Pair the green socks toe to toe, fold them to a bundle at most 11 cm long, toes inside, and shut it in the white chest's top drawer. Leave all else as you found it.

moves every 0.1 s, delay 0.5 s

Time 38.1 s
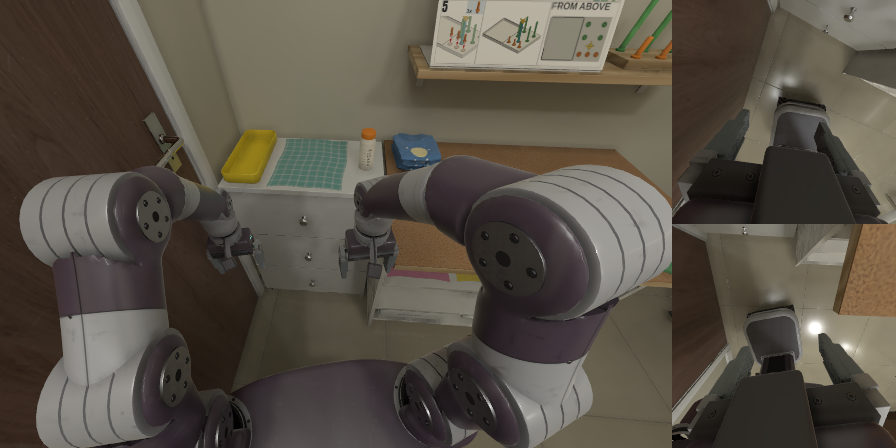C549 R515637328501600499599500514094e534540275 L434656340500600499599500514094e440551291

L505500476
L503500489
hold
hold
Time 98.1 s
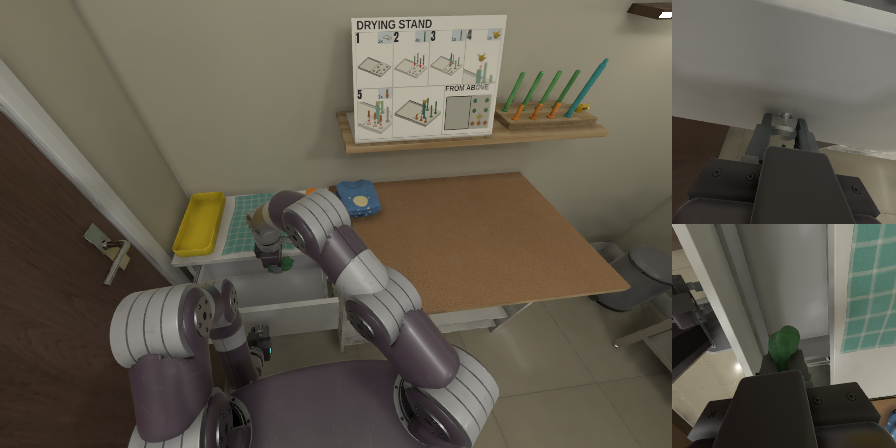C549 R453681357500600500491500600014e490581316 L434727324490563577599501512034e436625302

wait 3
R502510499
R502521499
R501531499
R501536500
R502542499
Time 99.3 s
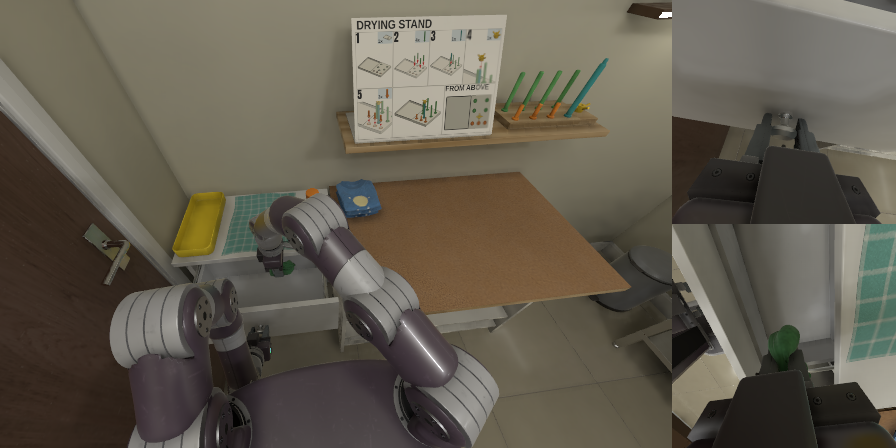C549 R453689358501600500491500600014e489586318 L434727324490563577599501512034e436625302

R501547500
R501545499
R501540499
R501533499
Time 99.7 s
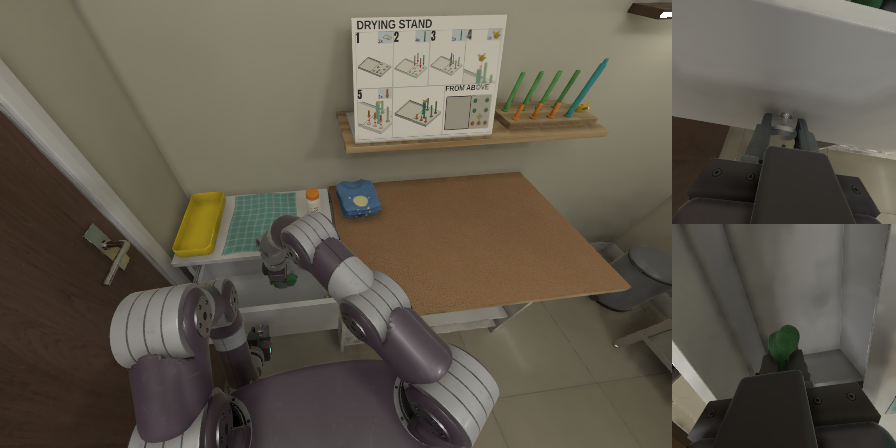C549 R453709357501600500491500600014e486601321 L434727324490563577599501512034e437625302

R502527500
R501519500
R501512499500501501519
R501505499
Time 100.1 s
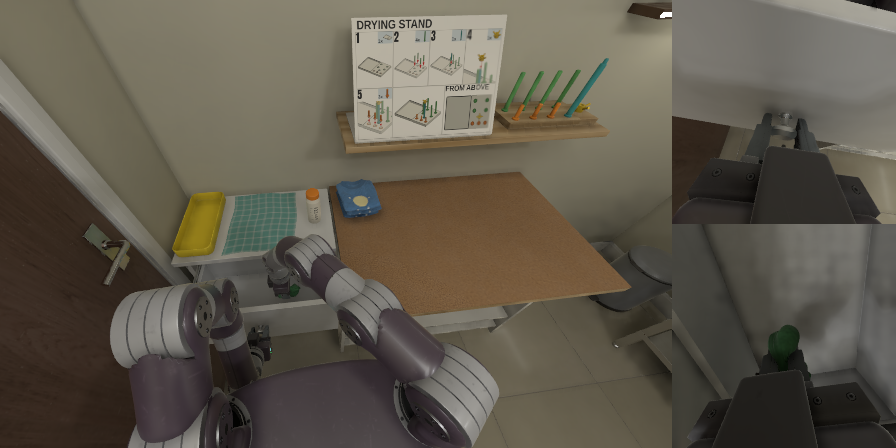C549 R453729357501600500491500600014e485620322 L434727324490563577599501512034e437625302

R501500500500500500540
R501497500501500500532
R501495499
R502488499
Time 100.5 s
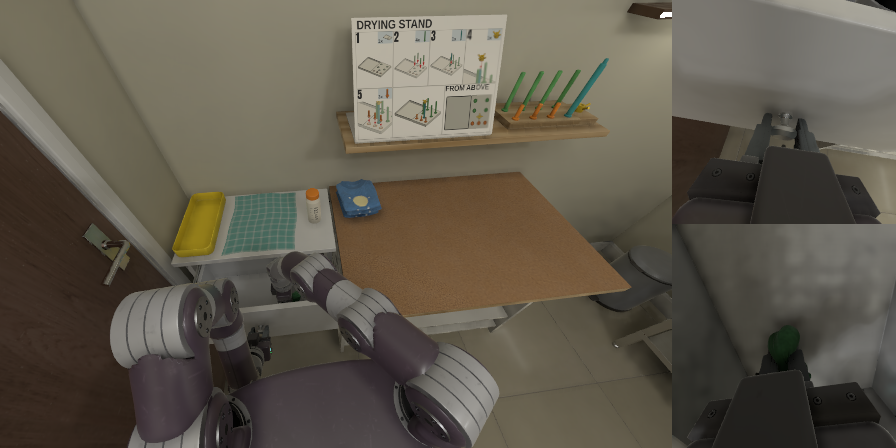C549 R453741357501600500491500600014e486634321 L434727324490563577599501512034e437625302

R502479499
R501469499
R501461499
R501455500499500500503
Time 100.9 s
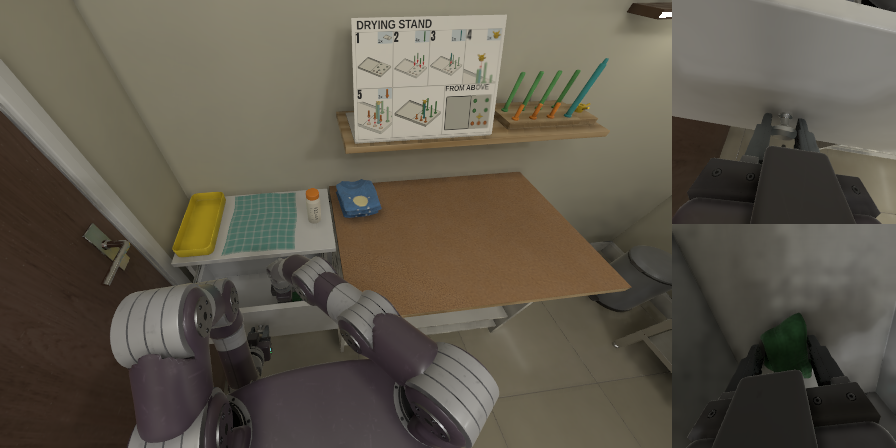C549 R453743358500600500491500600065e486636321 L434727324490563577599501512034e437625302

R502452499
R502451499
R502450499
R502450499
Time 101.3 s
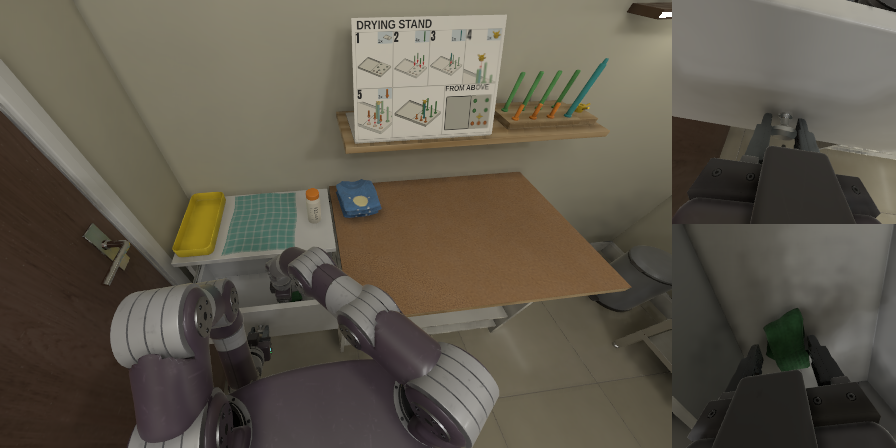C549 R453735357500600501492499600065e485626322 L434727324490563577599501512034e437625302

R502451499
R501452500
R501455500500499500503
R502462499
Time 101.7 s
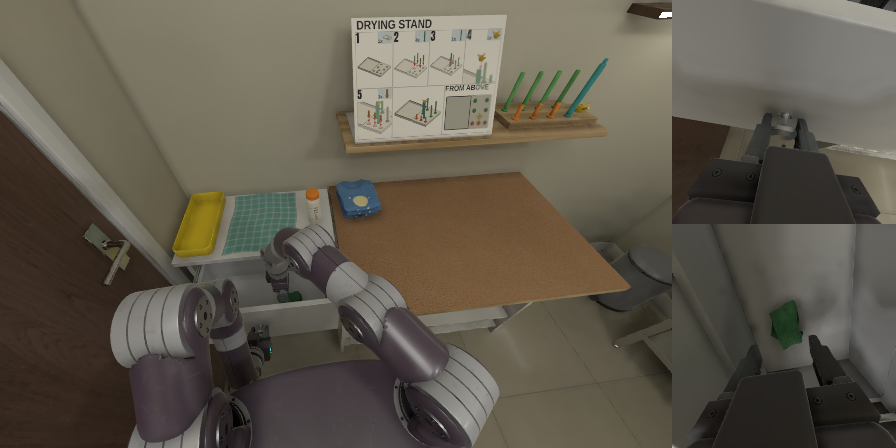C549 R453716358500600500492500600068e485607322 L434727324490563577599501512034e437625302

R502471499
R501483500
hold
R502498499
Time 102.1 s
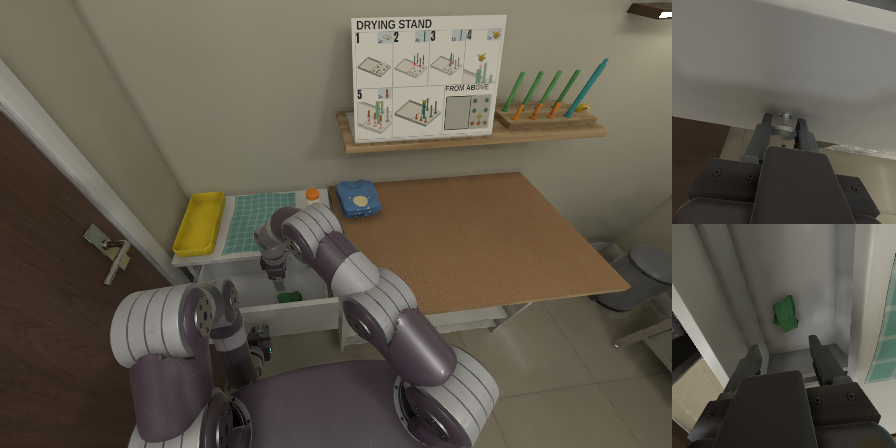C549 R453695358500600500492500600068e488590319 L434727324490563577599501512034e437625302

hold
R502499499
hold
hold
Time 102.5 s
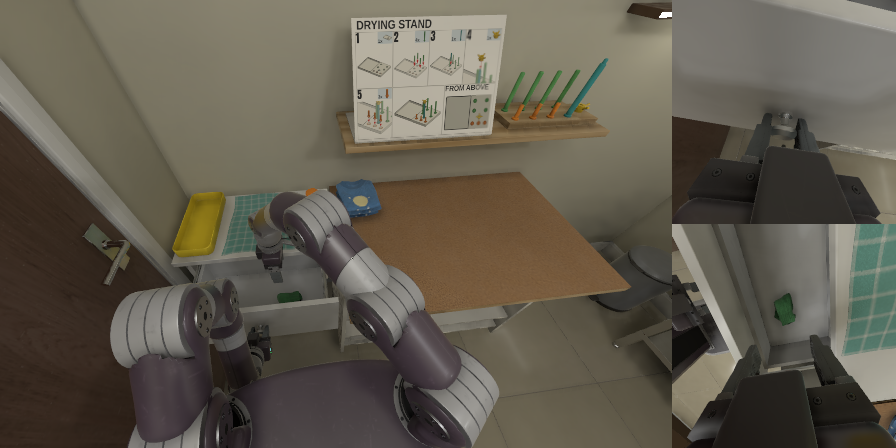C549 R453683358500600501491499600071e490582317 L434727324490563577599501512034e437625302

R508497496500505500500 L506501502
R516495492500509500500 L505501510
R523493488500513500500 L504501521
R527493487499515500500 L502501532
R529493487499517500500 L501501539
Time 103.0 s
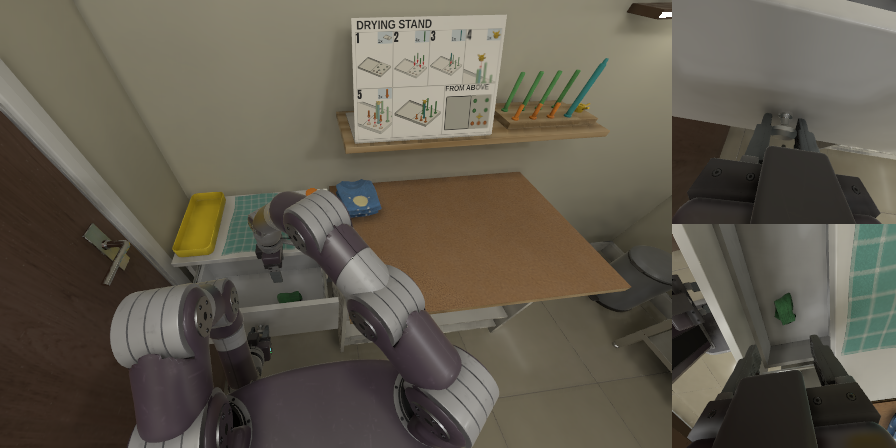C549 R453683358500600500491500600071e490582316 L434727324490563577599501512034e437625302

R530493486499518500500 L501500543
R530492486500517500500 L500500547
R530492485500517500500 L500500549
R530492485499518500500 L499500549
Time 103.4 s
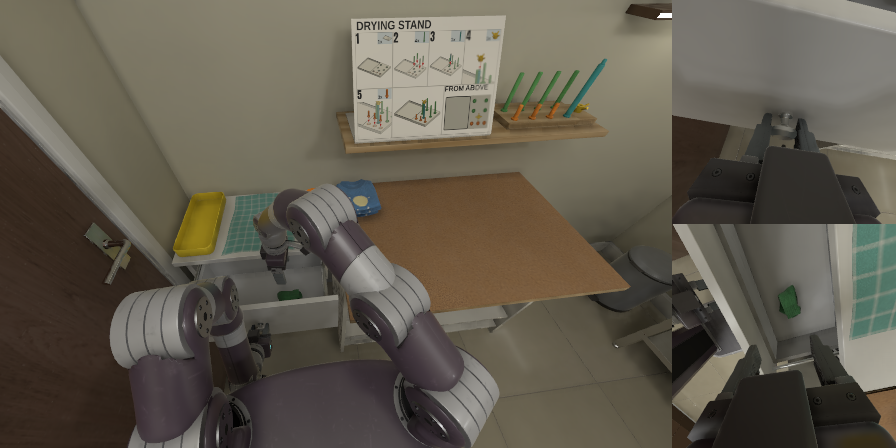C549 R458681355500600501503499600071e493577316 L434727328490564576599501512034e437623304

R531493485499518499500 L500500546
R530492486499518499500 L500499541
R530492485499518500500 L501499536
R530492485500517500500 L501499530
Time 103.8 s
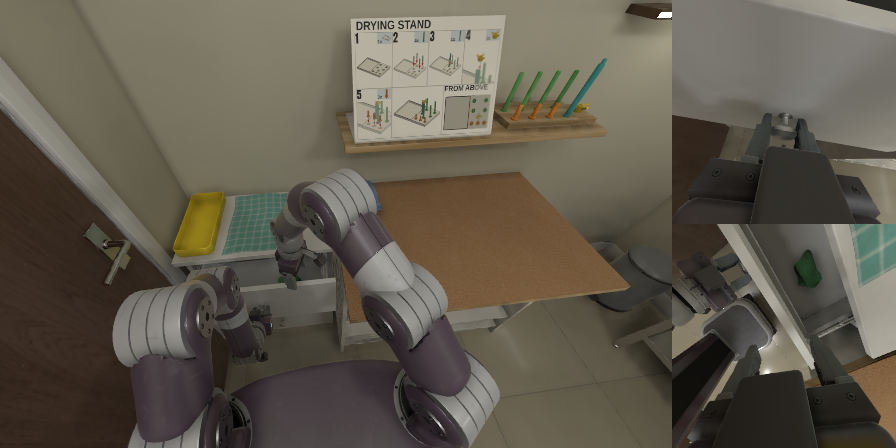C549 R470678349500600501527500596071e499568313 L431727345490565576599501512034e437621309

R530492485500517499500e514485492 L502499524
R528493486499516499500e513487494 L503499517
R524494488499514500500e512489494 L504499510501500499510
R520495490500511500500e510493494 L504499504501500499503
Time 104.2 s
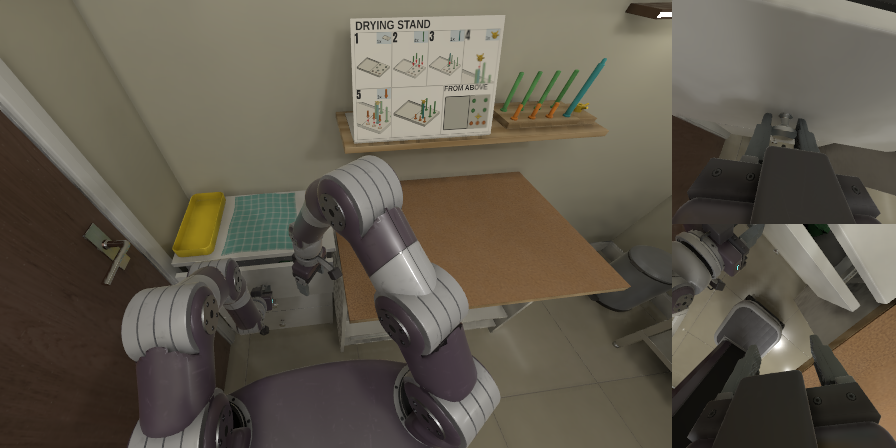C549 R482675342500600500552500586071e506560309 L429727364490565576599501512034e437621313

R515496492500508500500e507495495 L504499504501500499523
R508498496e503498498 L502499502
Re500500500 L503498501
R501499500 L502494494
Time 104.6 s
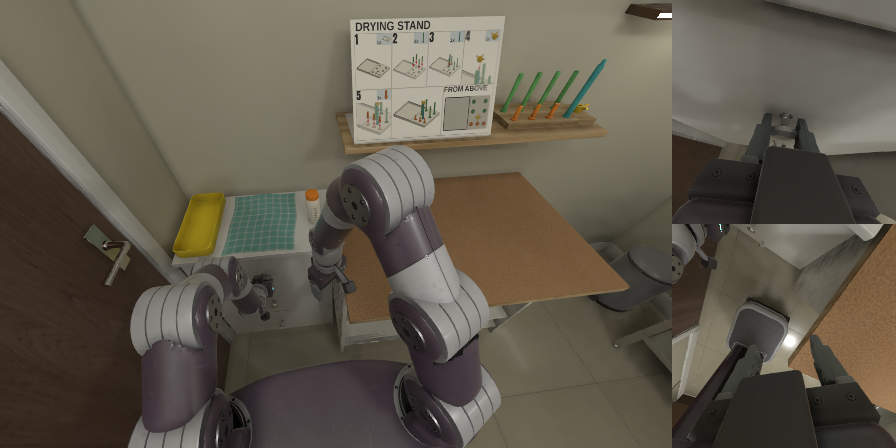C549 R494673335500600500571500570071e512555305 L428728374490565576599501512035e436623315

R501499499500501500500 L503488486
L504483475
L505480469
R500499499 L505478466
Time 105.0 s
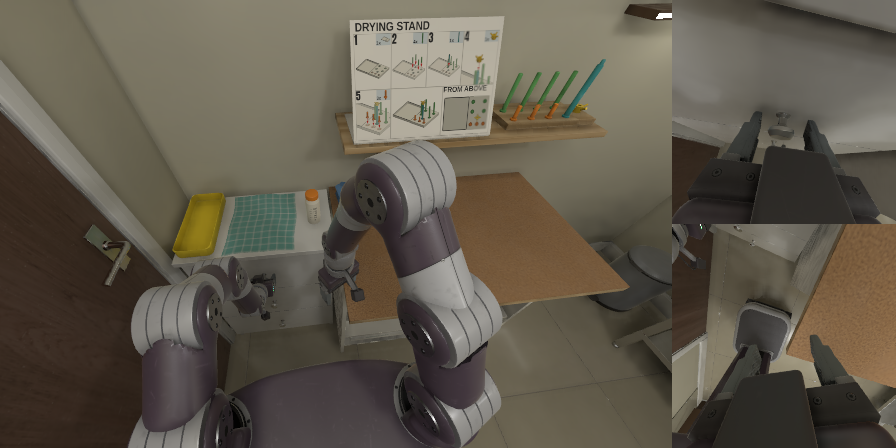C549 R499671332500600500579500561071e516552303 L428728375491564576599500512061e436623315

L504478466
L504481471
L503486478
L502492487
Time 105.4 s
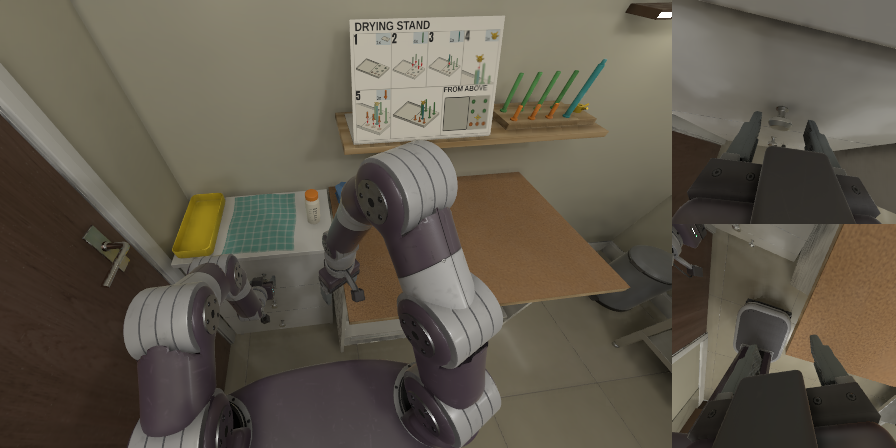C549 R499671332500600500580500560071e516552302 L429724368491564576599500512062e436618313

hold
hold
hold
hold
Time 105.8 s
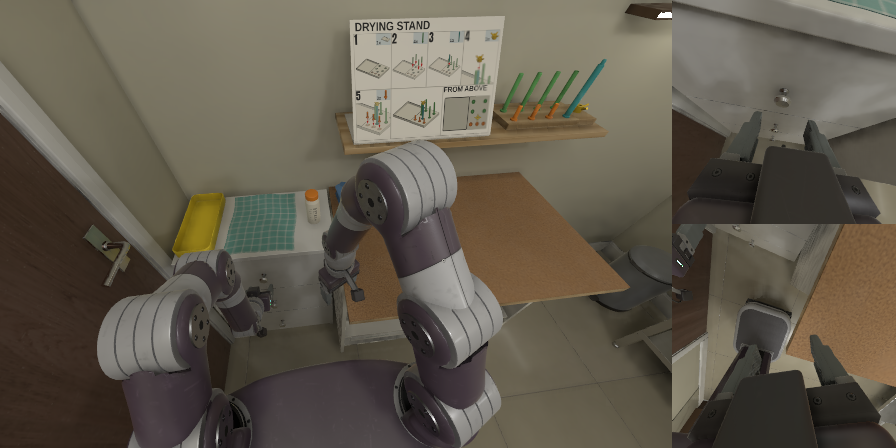C549 R499671332500600500580500560071e516552303 L431715355491564576599500512062e437609309

hold
R499500499
hold
hold
hold
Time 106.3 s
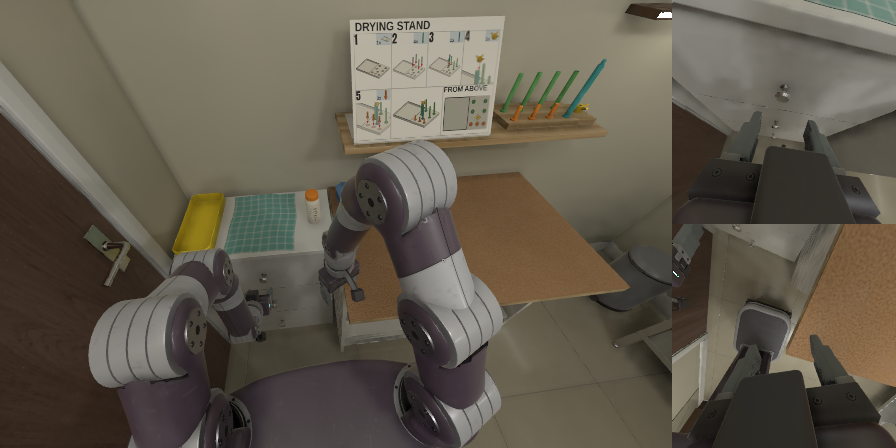C549 R499671332500600500580500560071e516552303 L431713352491564576599500512062e437607308

hold
hold
hold
hold
hold
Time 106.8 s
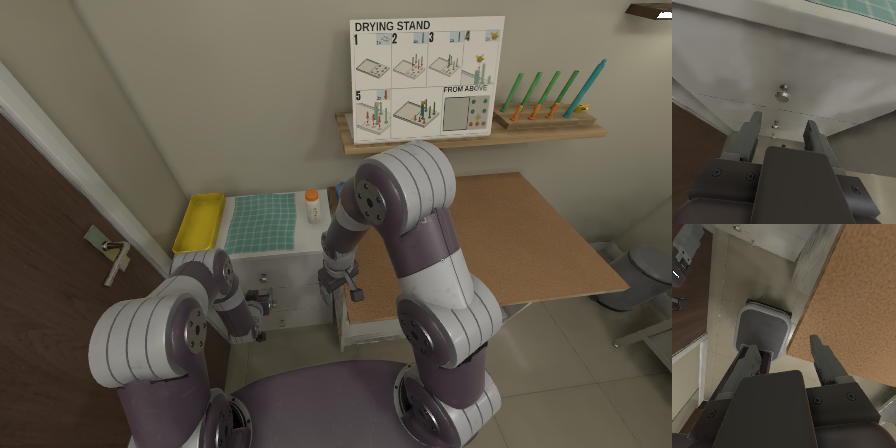C549 R499671332500600500580500560071e515552303 L431713352491564576599500512062e437607308

hold
hold
hold
hold
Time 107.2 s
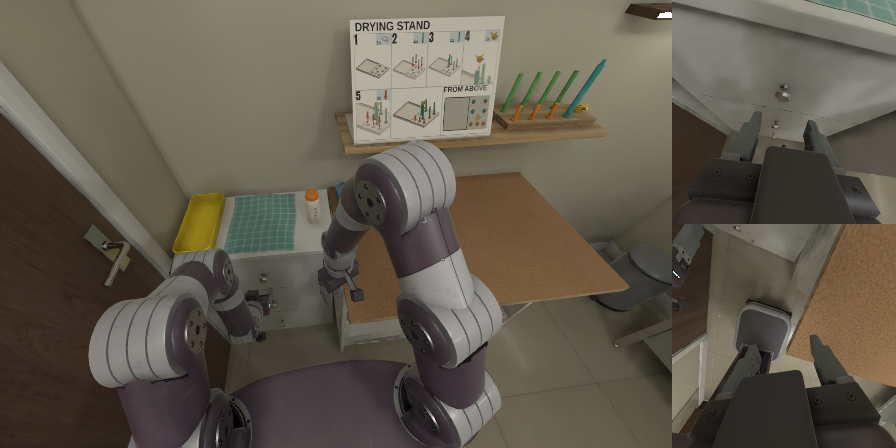C549 R499671332500600500580500560071e515552303 L431713352491564576599500512062e437607308

hold
hold
hold
hold
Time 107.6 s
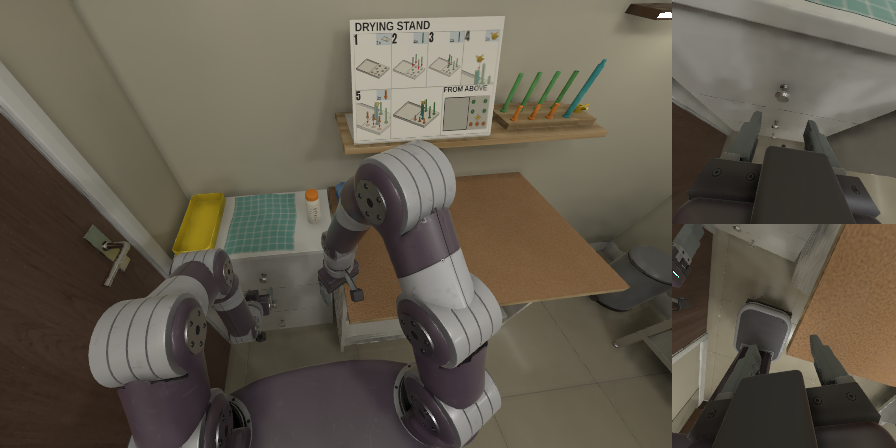C549 R499671332500600500580500560071e515552303 L431713352491564576599500512062e437607308

done
